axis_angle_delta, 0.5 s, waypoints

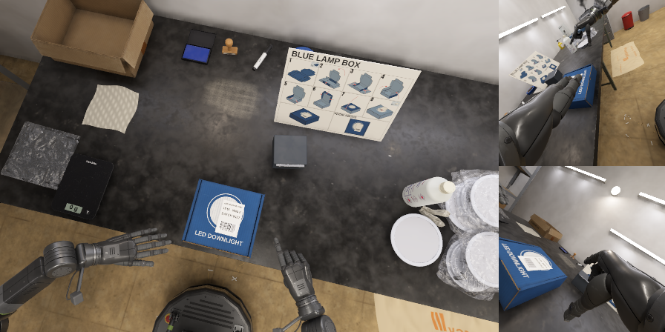R 532 -217 166, 53 36 -77, 64 42 64, 72, tips 15 -12 123, 15 106 124, 6 43 74, -10 40 66, -21 39 60. L 435 206 145, 0 -19 -98, -45 87 -17, 29, tips 55 -104 74, 26 -143 96, 4 -154 102, -18 -145 97, -40 -123 85. Base. Camera 564 -107 1113, 22 5 -97, 23 -97 0

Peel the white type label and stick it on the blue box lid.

done
